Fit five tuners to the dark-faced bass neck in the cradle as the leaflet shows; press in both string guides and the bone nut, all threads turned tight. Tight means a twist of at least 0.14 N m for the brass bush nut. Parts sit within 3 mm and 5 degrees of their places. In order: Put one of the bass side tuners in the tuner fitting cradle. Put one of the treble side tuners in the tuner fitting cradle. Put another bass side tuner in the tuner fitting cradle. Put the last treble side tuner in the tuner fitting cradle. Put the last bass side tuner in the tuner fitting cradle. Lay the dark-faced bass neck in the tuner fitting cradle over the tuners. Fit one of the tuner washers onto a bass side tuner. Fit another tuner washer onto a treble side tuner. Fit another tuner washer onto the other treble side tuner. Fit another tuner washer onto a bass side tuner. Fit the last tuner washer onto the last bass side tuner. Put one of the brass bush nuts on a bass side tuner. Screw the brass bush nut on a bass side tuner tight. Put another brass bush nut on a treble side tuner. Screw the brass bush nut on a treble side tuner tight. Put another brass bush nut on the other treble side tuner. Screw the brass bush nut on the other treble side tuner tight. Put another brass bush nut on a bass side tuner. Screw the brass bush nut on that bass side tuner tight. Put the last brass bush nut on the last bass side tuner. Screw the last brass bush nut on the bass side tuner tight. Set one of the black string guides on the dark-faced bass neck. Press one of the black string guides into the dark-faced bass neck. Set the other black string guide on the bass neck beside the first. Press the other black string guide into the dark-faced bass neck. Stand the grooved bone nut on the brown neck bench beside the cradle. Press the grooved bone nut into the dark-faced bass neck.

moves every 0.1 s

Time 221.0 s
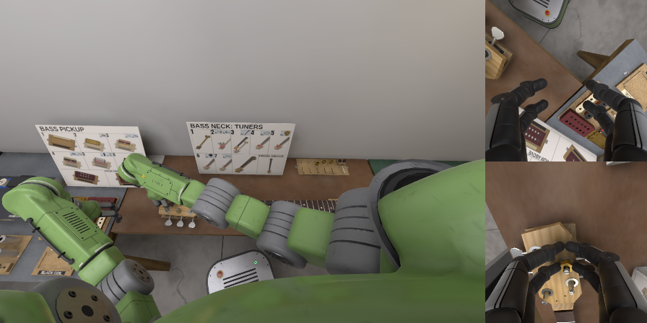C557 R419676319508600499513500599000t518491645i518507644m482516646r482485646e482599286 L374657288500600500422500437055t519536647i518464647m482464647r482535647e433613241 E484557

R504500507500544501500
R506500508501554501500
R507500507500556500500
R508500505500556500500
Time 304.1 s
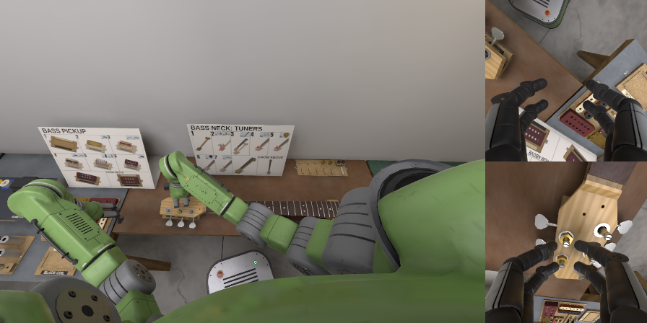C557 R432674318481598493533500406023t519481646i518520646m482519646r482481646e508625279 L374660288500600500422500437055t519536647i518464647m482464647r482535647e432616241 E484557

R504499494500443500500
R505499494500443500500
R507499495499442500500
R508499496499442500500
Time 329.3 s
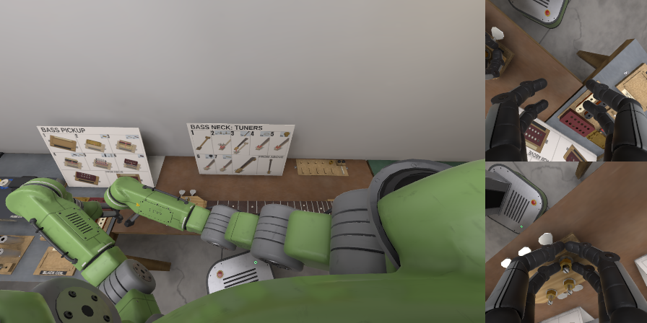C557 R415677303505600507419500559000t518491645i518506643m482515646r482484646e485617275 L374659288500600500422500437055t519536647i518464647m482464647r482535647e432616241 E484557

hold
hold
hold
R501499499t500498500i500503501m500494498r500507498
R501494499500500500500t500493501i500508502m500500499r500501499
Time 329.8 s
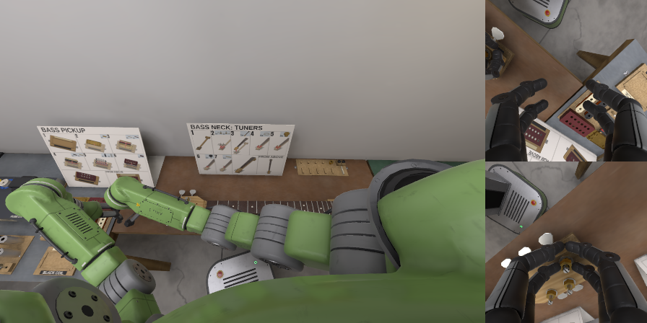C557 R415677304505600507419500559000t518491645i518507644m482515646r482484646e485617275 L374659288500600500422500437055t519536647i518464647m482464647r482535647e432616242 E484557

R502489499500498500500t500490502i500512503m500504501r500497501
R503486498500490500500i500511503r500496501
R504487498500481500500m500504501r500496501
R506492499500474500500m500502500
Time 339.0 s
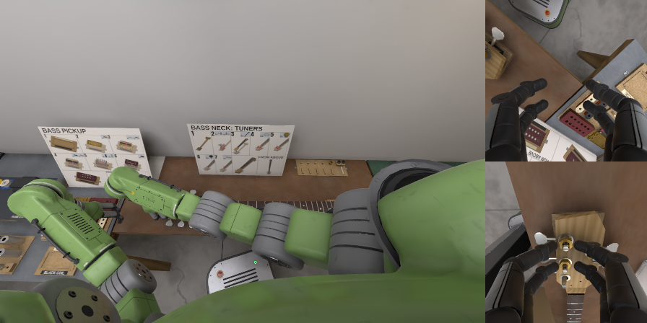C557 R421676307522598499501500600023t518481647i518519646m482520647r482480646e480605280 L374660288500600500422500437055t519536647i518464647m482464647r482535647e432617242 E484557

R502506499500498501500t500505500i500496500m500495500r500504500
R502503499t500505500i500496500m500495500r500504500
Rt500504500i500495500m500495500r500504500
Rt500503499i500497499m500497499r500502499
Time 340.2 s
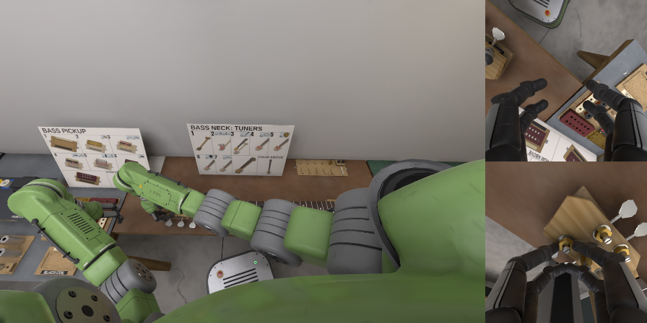C557 R420677303514598483578500562015t516484647i518515646m482505643r482494643e481608283 L374659289500600500422500437055t519536647i518464647m482464647r482535647e432617242 E484557

R494499498501560501500
R492499502501561501500
R491499506502561500500
R492499511502561500500t504511496i500490496r500506498
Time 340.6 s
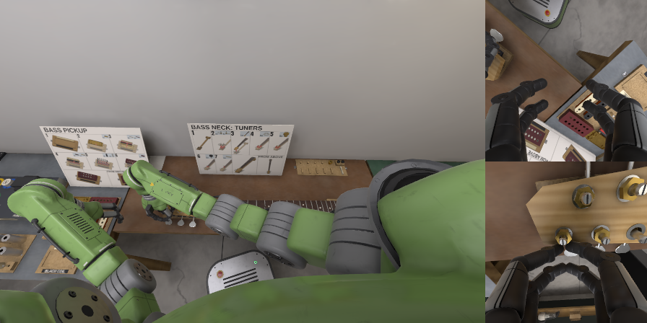C557 R416677302497598478598499481000t514491645i518506643m482505643r482494643e488615284 L374659289500600501422501437055t519536647i518464647m482464647r482535647e432617244 E484557

R494500514502561500500t503497502i500507504m500508504r500493504
R498502516502560500500t504494503
R501502510501538500500t502494502i500509504m500507503
R504503505501514500500t503497501i500506503
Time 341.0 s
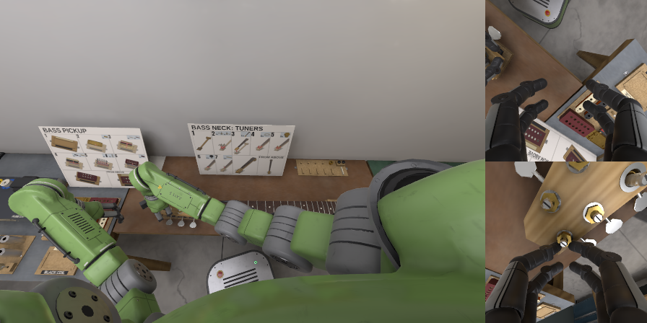C557 R414676304484598486566500425008t517486647i518511646m482512646r482488647e494621280 L375660289500600500422500437055t519536647i518464647m482464647r482535647e433617242 E484557

Ri500506502
Rt502501499
Ri500499500
R501499499500500500500t501503499i500497500
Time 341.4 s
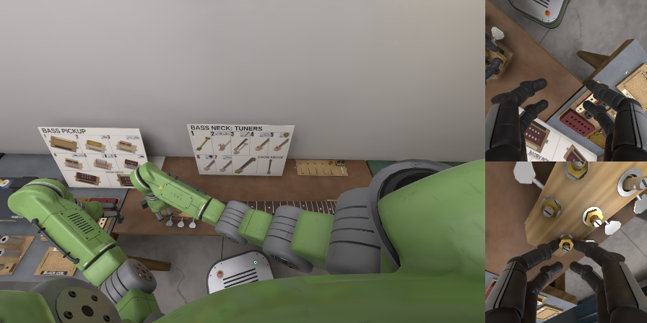C557 R414677304484598487564500423018t520483648i518518648m482513647r482487647e494621280 L374660289500600500422500437055t519536647i518464647m482464647r482535647e432617242 E484557

Rt501504499
Rt500505498i500496499
Ri500495499
Rt499505498i500494498
Rt499504498m500502500r500498500
Rt499499498i500500498m500507500r500493500
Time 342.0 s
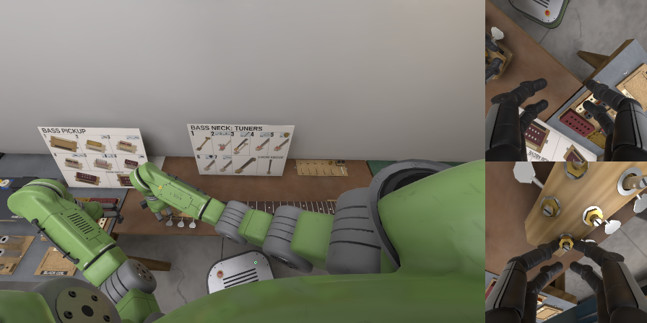C557 R414677304484598486564500423017t519484647i518517648m482513647r482487647e494621280 L374660288500600500422500437055t519536647i518464647m482464647r482535647e432617241 E484557

Rt499498498i500501498
Ri500501498
Rt500499499i500501498
R502497500t500499501i500501499
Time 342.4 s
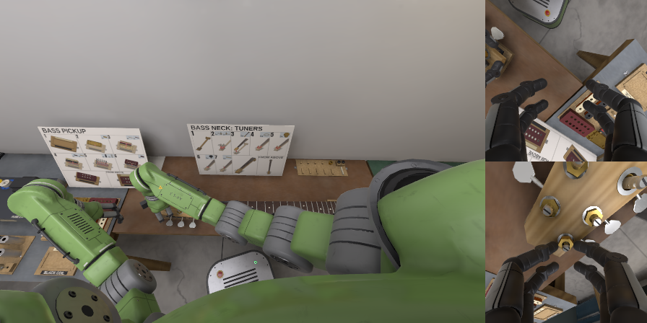C557 R414677304484598486564500423020t518482645i518518646m482520647r482480647e494621280 L374660288500600500422500437055t519536647i518464647m482464647r482535647e432617241 E484557

R503493501t500499501i500501501
R503493500t500499501i500500501m500497499r500503499
Ri500501501m500499500r500500499
R501499499m500501500
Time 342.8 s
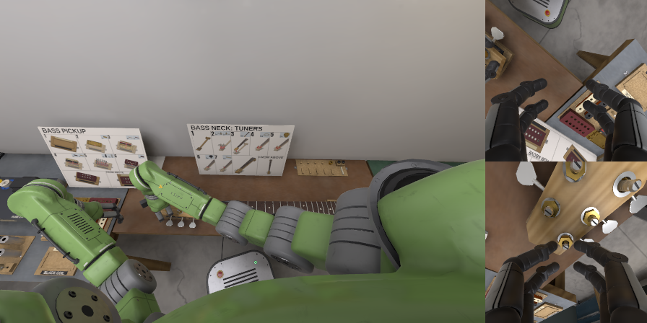C557 R414675304484598487564500423022t518481646i518519646m482519646r482481647e494621280 L374660288500600500422500437055t519536647i518464647m482464647r482535647e432617241 E484557

Rm500501500r500499500
Rm500501500
R501498500
R501495500
R503494499501484501500
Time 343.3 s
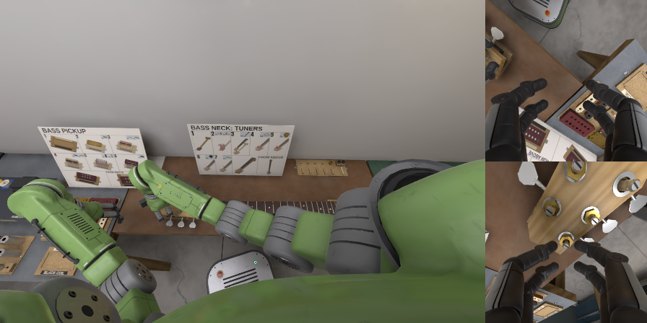C557 R414674304484598486566500425023t518480646i518520646m482520646r482480646e494621280 L374660288500600500422500437055t519536647i518464647m482464647r482535647e432617241 E484557

R505495497501461501500
R506497496500447500500
R507498497500444499500
R508499498500444500500
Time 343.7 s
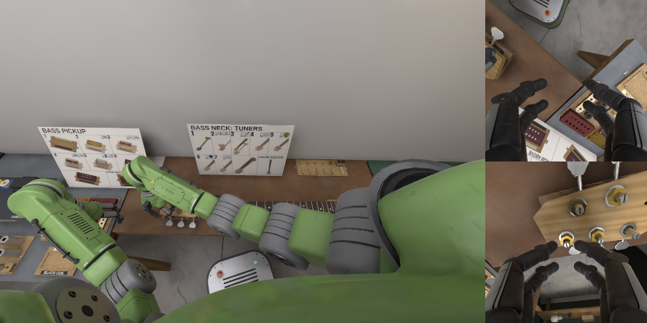C557 R416673303496598480598500480023t518480646i518520647m482520646r482480646e489616282 L374660288500600500422500437055t519536647i518464647m482464647r482535647e432617241 E484557

R508499499500444500500
R508499501501443500500
R507499502501443500500
R507499503500444500500
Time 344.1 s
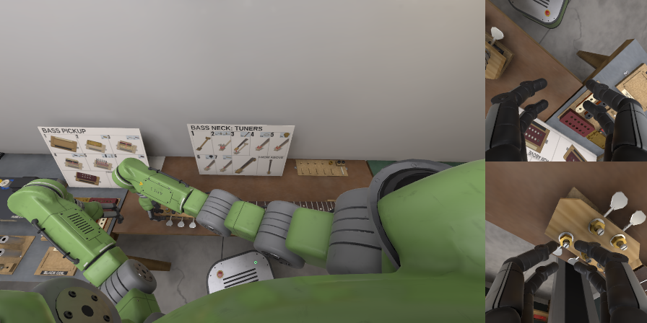C557 R420673304514598485574500567023t518480646i518520647m482520646r482480646e483609283 L374660288500600500422500437055t519536647i518464647m482464647r482535647e432617241 E484557

R506499504500444500500
R505501506501443500500
R503504506501444500500
R502507504500460500500
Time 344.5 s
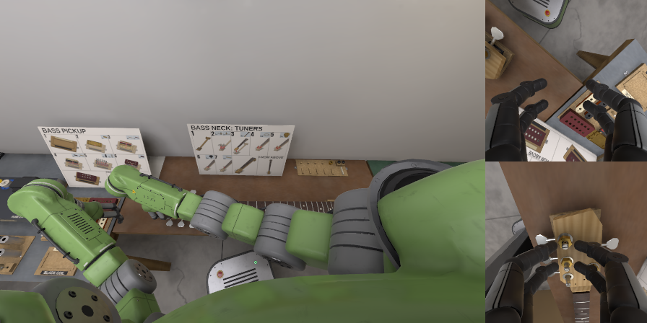C557 R421675307520598500504500600023t518480646i518520647m482520646r482480646e481605280 L374660288500600500422500437055t519536647i518464647m482464647r482535647e432617241 E484557

R502509501500482500500t500501500i500499500m500499500
R502507499t500504500i500495500m500495500r500504500
R501503499
Rt500504500i500495500m500495500r500504500
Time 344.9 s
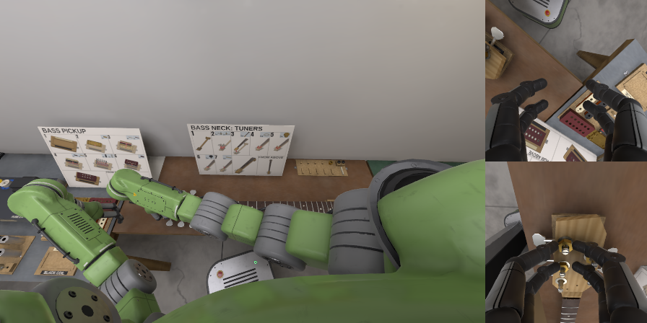C557 R421677307520598501495500600018t518483647i518517647m482516646r482483646e481606280 L374660288500600500422500437055t519536647i518464647m482464647r482535647e432617241 E484557

R502500499t500499500r500504500
Rt500504498i500495498m500495498r500504498
Rt500509497i500489495m500490496r500510496
Rt500513495i500484493m500486493r500513494
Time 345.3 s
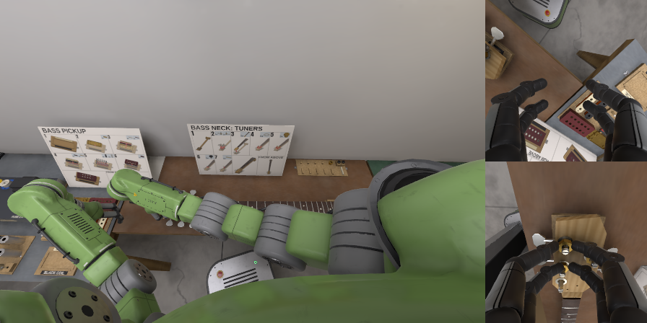C557 R421677307520598501496500600015t518484646i518515646m482508644r482491644e481606280 L374660288500600500422500437055t519536647i518464647m482464647r482535647e432617241 E484557

Rt500511496m500489495
R501499499500507500500t500507498i500490497m500499500r500501500
R501499496500528500500t500505499i500493498m500503502r500498502
R500499494500549500500
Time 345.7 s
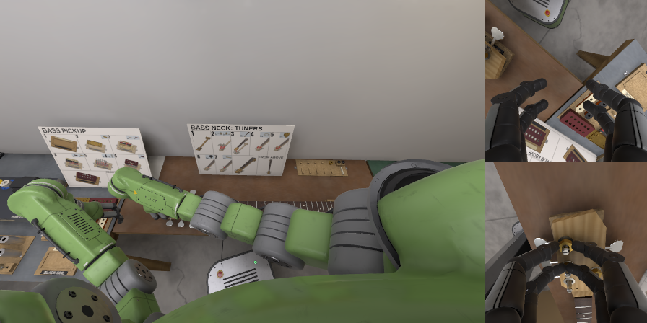C557 R421677306520598496523500597015t518484647i518515646m482507644r482492644e480606281 L374660288500600500422500437055t519536647i518464647m482464647r482535647e432617242 E484557

R499500494500558500500t500506498i500491497m500500501r500500501
R498500494500559500500t500508497i500489496m500497499r500502499
R496500495500558501500t501509497i500487496m500495498r500504498
R496500496500558501500t501509496i500486494m500494497r500505497
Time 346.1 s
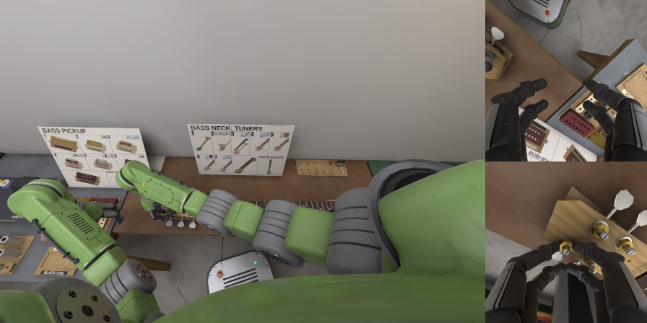C557 R419677304509598482589500546014t518485646i518515646m482506644r482493644e483609283 L374660288500600500422500437055t519536647i518464647m482464647r482535647e432617241 E484557

R495500497499559500500t501510496i500484494m500494497r500506497
R494500498499559500500t500511496i500483493m500493497r500507497
R494500500500559501500t500511496
R495500501500559501500
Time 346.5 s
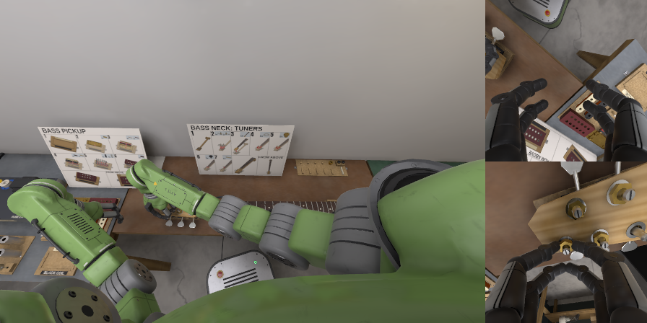C557 R416677304492598481593501463014t518485646i518515646m482505643r482493643e490617282 L374660288500600500422500437055t519536647i518464647m482464647r482535647e432617241 E484557

R495500503500559501500m500494497
R496500504500559500500
R497500505500559500500
R498500506500559501500
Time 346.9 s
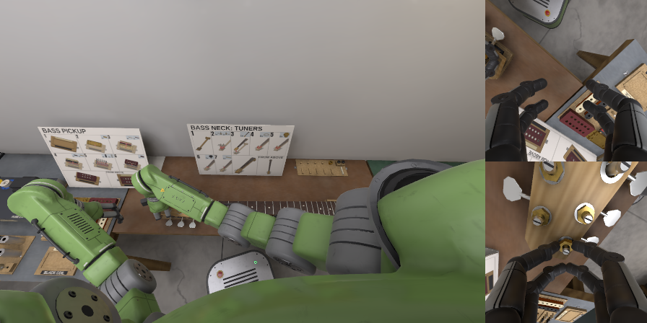C557 R414677306481598494532500405014t518485646i518515646m482505643r482493643e495623278 L374660288500600500422500437055t519536647i518464647m482464647r482535647e432617242 E484557

R499500506500559501500
R501500506500559501500
R502500506500559501500
R503500506500559501500
